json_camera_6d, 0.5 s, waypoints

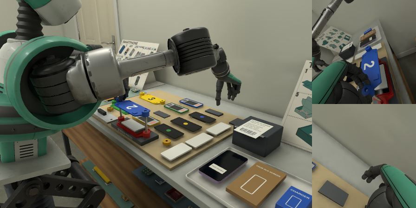R 292 -19 973, 4 93 37, 76 -27 59, 75, tips 15 2 124, 24 92 126, 7 92 125, -10 40 66, -21 39 60. L -145 -27 910, 16 96 23, -81 0 58, 17, tips 14 -29 124, 25 -61 126, 6 -60 126, -9 -40 58, -20 -38 54. Base. Camera 437, -3 -93 -37
{"right": {"position": [0.292, -0.019, 0.973], "rotation": [-0.644, -0.258, 0.720, 0.764, -0.267, 0.587], "gripper": 0.075, "thumb": [0.015, 0.002, 0.124], "index": [0.024, 0.092, 0.126], "middle": [0.007, 0.092, 0.125], "ring": [-0.010, 0.040, 0.066], "little": [-0.021, 0.039, 0.060]}, "left": {"position": [-0.145, -0.027, 0.910], "rotation": [-0.558, 0.278, -0.782, -0.814, -0.003, 0.581], "gripper": 0.017, "thumb": [0.014, -0.029, 0.124], "index": [0.025, -0.061, 0.126], "middle": [0.006, -0.060, 0.126], "ring": [-0.009, -0.040, 0.058], "little": [-0.020, -0.038, 0.054]}, "base": [0.000, 0.000, 0.000]}

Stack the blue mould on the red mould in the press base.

{"right": {"position": [0.292, -0.019, 0.973], "rotation": [-0.643, -0.258, 0.721, 0.765, -0.264, 0.587], "gripper": 0.075, "thumb": [0.015, 0.002, 0.124], "index": [0.024, 0.092, 0.125], "middle": [0.007, 0.092, 0.125], "ring": [-0.010, 0.040, 0.066], "little": [-0.021, 0.039, 0.059]}, "left": {"position": [-0.145, -0.019, 0.914], "rotation": [-0.559, 0.275, -0.782, -0.813, 0.005, 0.583], "gripper": 0.002, "thumb": [0.016, -0.047, 0.119], "index": [0.023, -0.052, 0.123], "middle": [0.006, -0.052, 0.122], "ring": [-0.010, -0.041, 0.058], "little": [-0.020, -0.038, 0.055]}, "base": [0.000, 0.000, 0.000]}
